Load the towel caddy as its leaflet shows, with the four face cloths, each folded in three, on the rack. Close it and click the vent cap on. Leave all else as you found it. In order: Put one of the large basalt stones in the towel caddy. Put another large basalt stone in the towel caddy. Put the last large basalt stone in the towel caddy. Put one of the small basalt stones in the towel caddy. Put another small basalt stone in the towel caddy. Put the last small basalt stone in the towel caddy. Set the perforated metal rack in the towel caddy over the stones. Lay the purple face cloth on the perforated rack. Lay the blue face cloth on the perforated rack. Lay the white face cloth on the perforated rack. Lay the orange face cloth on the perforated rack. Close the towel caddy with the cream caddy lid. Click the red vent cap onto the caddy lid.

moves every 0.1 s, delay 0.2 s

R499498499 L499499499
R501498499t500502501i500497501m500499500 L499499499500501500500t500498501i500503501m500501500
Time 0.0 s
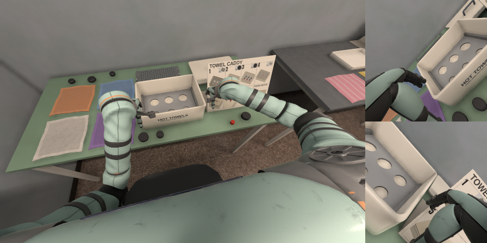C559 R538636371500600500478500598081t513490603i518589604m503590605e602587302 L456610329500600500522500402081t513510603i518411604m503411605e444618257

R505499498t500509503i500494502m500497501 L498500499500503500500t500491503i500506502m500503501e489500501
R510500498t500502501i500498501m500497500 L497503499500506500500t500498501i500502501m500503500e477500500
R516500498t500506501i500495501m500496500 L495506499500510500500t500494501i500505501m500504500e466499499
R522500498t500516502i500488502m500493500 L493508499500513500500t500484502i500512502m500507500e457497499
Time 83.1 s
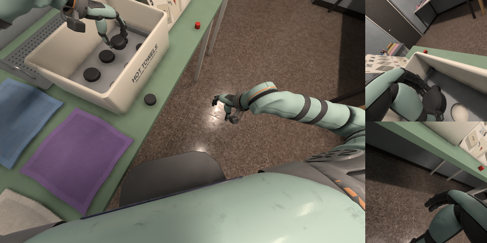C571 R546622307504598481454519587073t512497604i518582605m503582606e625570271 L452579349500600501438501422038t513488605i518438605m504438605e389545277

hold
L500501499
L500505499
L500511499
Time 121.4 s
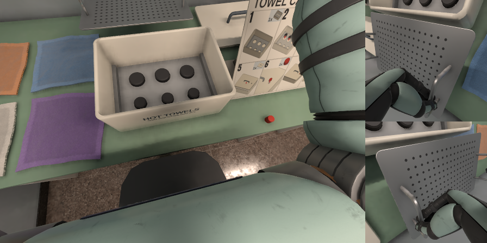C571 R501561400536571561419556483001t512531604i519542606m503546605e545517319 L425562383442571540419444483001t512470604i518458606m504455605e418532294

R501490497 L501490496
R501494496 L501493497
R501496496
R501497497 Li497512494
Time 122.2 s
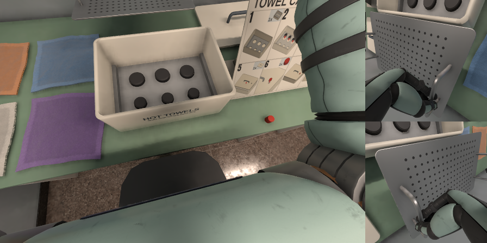C571 R501556400536571561419556483001t512531604i519542605m503546605e544516318 L425556383442571540419444483000t513470604i522460605m504454605e419529294

hold
L501498497t503478490i496513494
hold
hold
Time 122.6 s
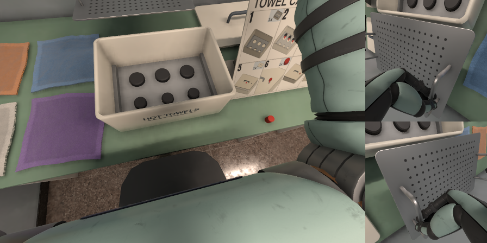C571 R501556400536571561419556483001t512530604i519542605m503545605e544516318 L425557383442571540419444483001t513469604i520457606m504454605e419529294

Li501513494m500507496
Rt503522491i497485493m501493497
R501497495 L502498496501500500500
R502497494501500500500 L503497494i498510496
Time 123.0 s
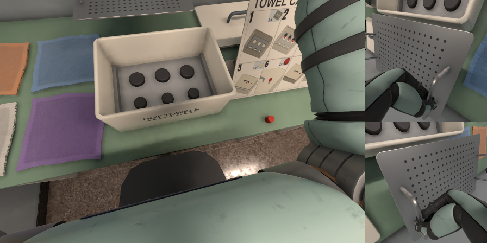C571 R501556400536571561419556483001t513530604i519542605m503545605e544516318 L425557383442571540419444483000t513468604i517459605m503454605e419529294

R502496491502500500500 L504496491502500501500
R504495487503500500500 L505496488503500501500
R506494482504500501500 L506496483504500500500
R507494478505499501500e524483495 L508495478505500500500
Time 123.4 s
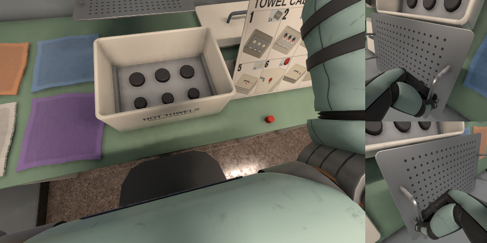C571 R502556398536570562419556484001t513530604i518542605m504545605e550512318 L426556381442570542420444481000t514469604i521460605m503454604e414531292

R508494476505499501500e522482493 L509495475505499501500
R510495474504500501500 L510495474504499501500
R510495473 L511496474502500500500
R511497473 L511497473
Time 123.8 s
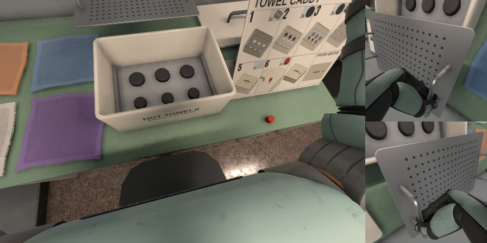C571 R505554389534565568418556488001t513530604i518542605m504545605e563503314 L429555372440565547420444477000t513469604i521461605m503454604e403532287

R510498473500500500500 L511498473
R510498474 L511498473
R510497474 L511498473
R511497473e514492491 L511498474
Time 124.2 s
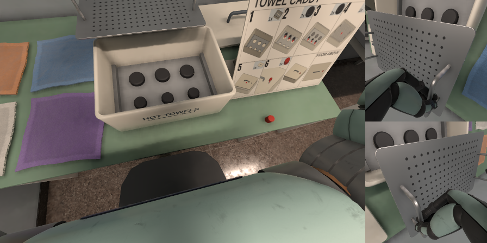C571 R510554378534564569418556489001t513530604i518541605m504545605e572498310 L434555361441565548420445476000t513469604i521461605m503454604e396532282

R511498473e514492490 L511498474
R510497474e513494491 L511498473
R510498474e513495491 L511498474
R510498475e513496491 L511497474
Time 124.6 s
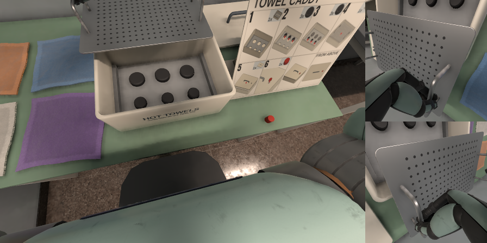C571 R514554367534564569418556488001t513530604i518541605m504545605e580494305 L438555350441565548420445476000t513469604i521461605m503454604e393530279

R510497474e513496491 L511497474500499500500
R510497474e513497491 L511498474
R511498474t503523490i498487493m500494497e512497491 L511497473
R511499474e512498491 L511498473
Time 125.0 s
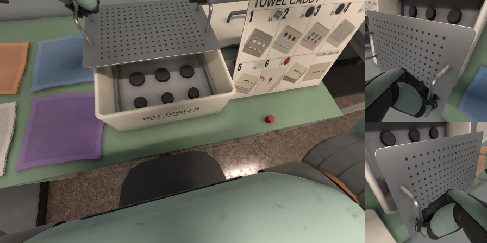C571 R519554356534564569418556488001t513530604i518541605m504545605e587492300 L443555338440565548421444475000t513469604i521461605m503454604e390527276

R510499474e512499491 L510499474
R509500474e511500492 L510501474
R509501476500500500500i499488494m501493496e510500492 L510502475
R508502478 L509502477t503478490i495510495m501508496
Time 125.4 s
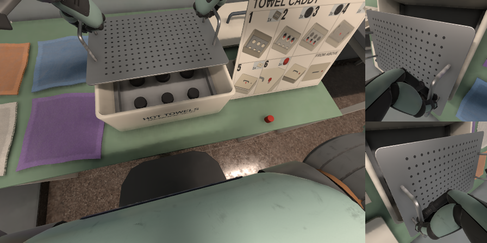C571 R523554344534564569418556488001t512530604i518541605m503546605e593492295 L447556327440565547421444475000t513469604i521461605m503454604e389524274

R506503480t504522490i499488495 L508502480
R505502484i502491496m501493497 L506502484
R503501488e504505501 L504501488
R502499492i496487493e503506503 L503499492
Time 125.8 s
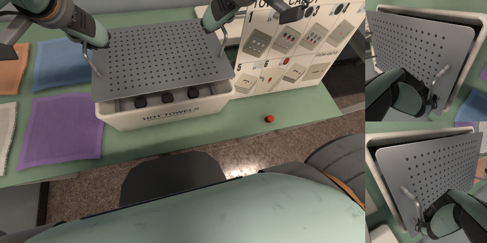C571 R526557336533564569418556488000t513530604i519541605m503545604e597492292 L450558318440565547421444475000t513469604i520461604m504454604e389522274

R501499496e501504503 L503498496
R500498498 L502498498
Ri498489495m500493497
hold
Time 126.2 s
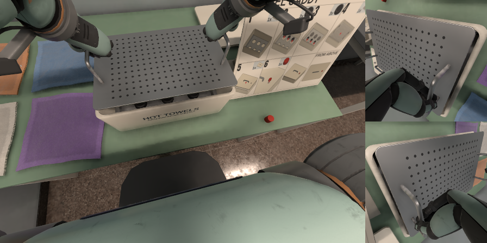C571 R527557333533564569418556488000t514531604i518540604m504545605e599494292 L451558315440565547421444476000t513469604i520461604m504454605e389521274

hold
R499498500i501490496 L501498500
R499500501 L501499502
R498501502 L500500502t504478490i496509496
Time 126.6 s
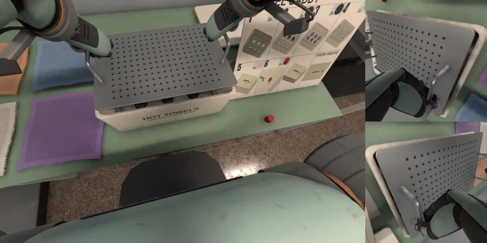C571 R527557333533564569418556488000t513530604i515541605m503545605e599494292 L451558315440565547421444476000t513469604i520461604m504454605e389521274

R498502503500500501500t502522490i498488494 L500501502
R498502502 L500502502500500501500
R499502502 L501502502i495511495
R499503501i501491496 L501502501
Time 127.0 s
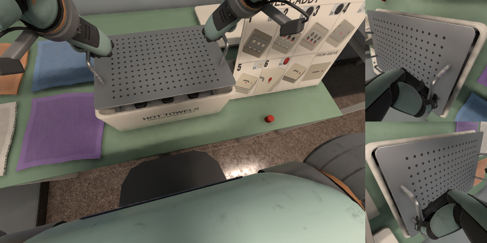C571 R527559334533565569417555488000t513531604i517541605m503546605e598495293 L451560317440565547421444476000t514469604i521461605m504454605e389522274

R499504499i502493497 L501503499
R499503499 L501503499i499509496
R499503499t502523490i498490496 L501503499
R499503499 L501503499
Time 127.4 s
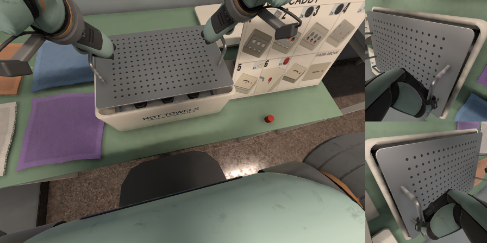C571 R527561335533565569417555488000t513530604i518541605m503545605e598496294 L451562317440564547421444476000t513469604i516460605m504455604e389524274

R499503499 L501503499
R499504499i501490496 L501503499
R500504498 L501503499
R500503499 L501503499
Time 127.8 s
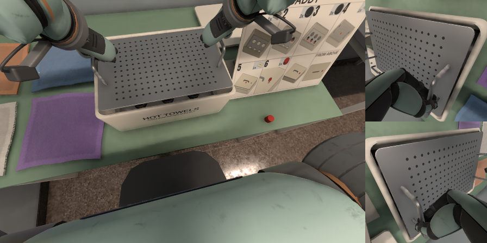C571 R527564335533565569417555488000t512530604i515541605m503545605e598496296 L451564317440564547421444476000t514469604i519460605m504455604e389525275

R499503499 L501503499
R499503499 L501503500
R500503499t501522490 L501503500
R500503499 L501503499
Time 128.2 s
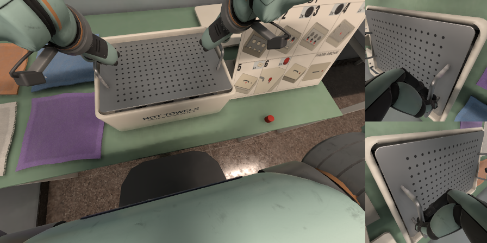C571 R527566335533565569417555488000t513530604i517541605m503545605e597497297 L451567317440564547421444476000t514469604i519460605m504455604e389527275

R499504499 L501503499
R499504499 L501503499
R499503499 L501503499
R499502499 L501503499
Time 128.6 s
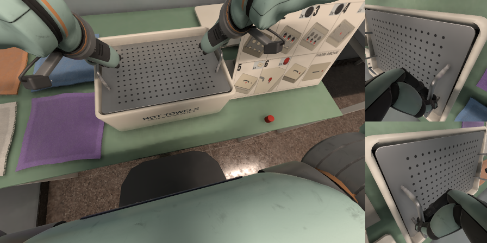C571 R527569335533565569417555488000t512530604i517541605m503545605e597498298 L451569317440564547421444476000t514469604i519460605m504455604e389528275

hold
hold
hold
R499499499 L501499499
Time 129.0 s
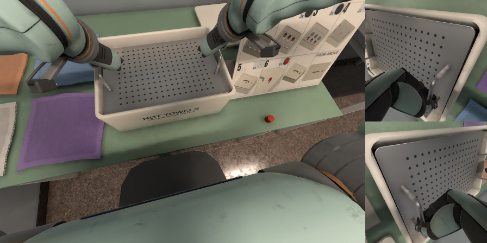C571 R527570335533565569417555488000t512530604i517541605m503545605e597498298 L451571317440564547421444476000t514469604i519461605m504455604e389529275

R499501499 L501501499
R500503499 L501502500
R500503499 L501503500
R499503499 L501503499
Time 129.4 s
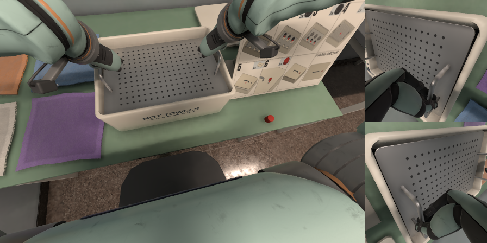C571 R527571335533565569417555488000t512530604i517541605m503545605e596499299 L451572317440564547421444476000t514469604i519461605m504455604e389530276

R499503498 L500503499
R499503498 L500503499
R499504499 L501504499
R500504499 L501504499t503476489i498508496
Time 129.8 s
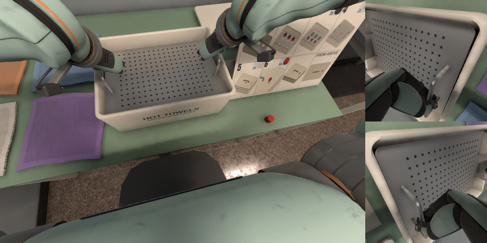C571 R527574335533565569417555488000t512530604i517541605m503545605e596500300 L451574317440564547421444476000t514469604i519461605m504455604e389532276

R500503499 L501503499
R499503499 L501503499
R499504499 L501504499
R499504499 L501504499
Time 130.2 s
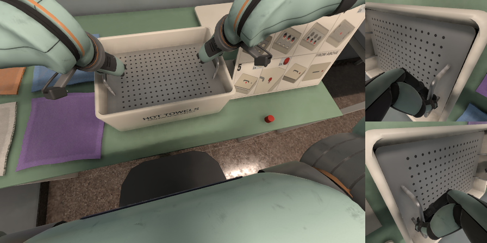C571 R527576335533565569417555488000t512530604i517541605m503545605e595501301 L451577317440564547421444476000t514469604i519461605m504455604e389534276

R499503499 L501503499
R499503499 L501503499
R500503499 L501503499
R500504499 L501503499
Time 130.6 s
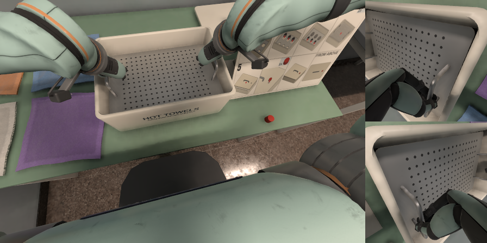C571 R527579335533565569417555488000t512530604i517541605m503545605e595502302 L451579317440565547421444476000t514468604i520461605m504454605e389536276

R499504499 L501504499
R499503499 L501504499
R500503499 L501503499
R500504498 L501503499
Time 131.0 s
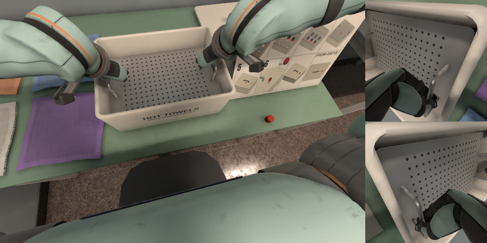C571 R527581335533565569417555488000t512530604i517541605m503545605e594504303 L451582317440565547421444476000t514468604i520460605m504454605e388537276

R499504498 L501504499
R499503499 L501504500
R499503499t500523490i500492497 L501503500
R499504499e495500504 L501503499
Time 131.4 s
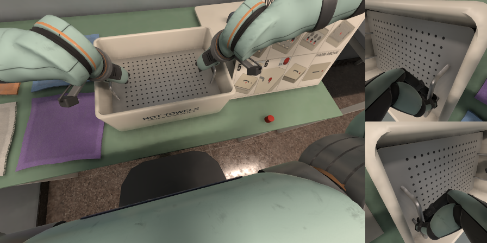C571 R527584335533565569417555488000t512530604i517541605m503545605e594505304 L451584317440565547421444476000t514468604i520460605m504454605e388539276

R499503499 L501503498
R500503498 L502503498
R500503497 L502503498
R500503497 L502503498
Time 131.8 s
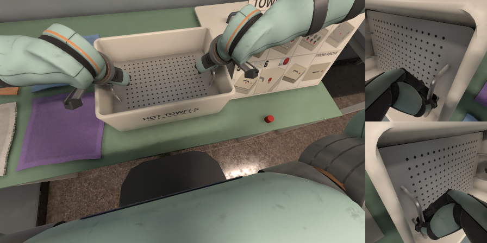C571 R527586335533565569417555488000t512530604i517541605m503545605e593506306 L451587317440565547421444476000t514468604i520460605m504454605e389541276

R500503497 L502503497
R499502497 L501502497
hold
hold
